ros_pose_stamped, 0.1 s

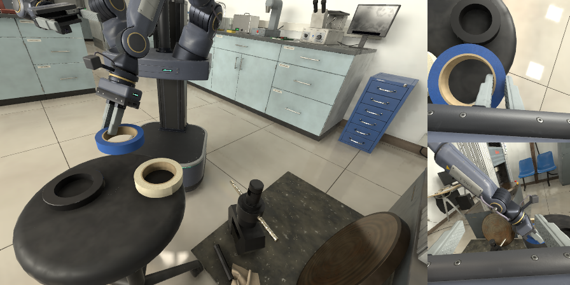R 392 -130 867, 44 90 -7, 87 -44 -21, 110. L 572 1 638, 42 -23 -88, -48 -88 0, 17. Camera 1002 274 900, -84 1 -54, -4 100 8
right_pose: {position: {x: 0.3922, y: -0.1302, z: 0.8675}, orientation: {x: -0.658, y: -0.320, z: -0.537, w: 0.421}}
right_gripper: {position: 0.1100}
left_pose: {position: {x: 0.5718, y: 0.0012, z: 0.6382}, orientation: {x: 0.938, y: -0.241, z: 0.240, w: 0.063}}
left_gripper: {position: 0.0171}

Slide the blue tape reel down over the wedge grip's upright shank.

right_pose: {position: {x: 0.3922, y: -0.1303, z: 0.8675}, orientation: {x: -0.658, y: -0.320, z: -0.537, w: 0.420}}
left_pose: {position: {x: 0.5650, y: 0.0233, z: 0.6395}, orientation: {x: 0.940, y: -0.234, z: 0.242, w: 0.058}}
left_gripper: {position: 0.0005}
